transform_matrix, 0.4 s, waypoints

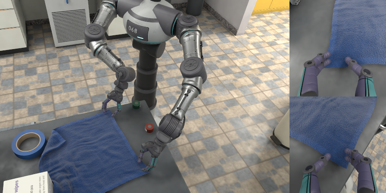R 408 72 23, 57 -6 -82, 7 -99 13, 26, tips 0 -19 96, 8 18 97, -8 18 97. L 527 311 23, 59 -19 -79, -47 -87 -13, 26, tips 0 19 96, 8 -18 97, -8 -18 97. Camera 912 513 792, -61 -34 -71, -54 84 6
right matrix: 0.820 0.070 0.569 0.408 0.129 -0.990 -0.064 0.072 0.558 0.126 -0.820 0.023; gripper: 0.026; thumb: 0.000 -0.019 0.096; index: 0.008 0.018 0.097; middle: -0.008 0.018 0.097
left matrix: 0.662 -0.467 0.586 0.527 -0.444 -0.874 -0.195 0.311 0.603 -0.132 -0.786 0.023; gripper: 0.026; thumb: 0.000 0.019 0.096; index: 0.008 -0.018 0.097; middle: -0.008 -0.018 0.097

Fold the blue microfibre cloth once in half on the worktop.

right matrix: 0.820 0.061 0.570 0.407 0.117 -0.991 -0.062 0.072 0.561 0.118 -0.820 0.014
left matrix: 0.667 -0.460 0.586 0.527 -0.434 -0.879 -0.196 0.312 0.605 -0.123 -0.786 0.014; thumb: 0.000 0.020 0.096
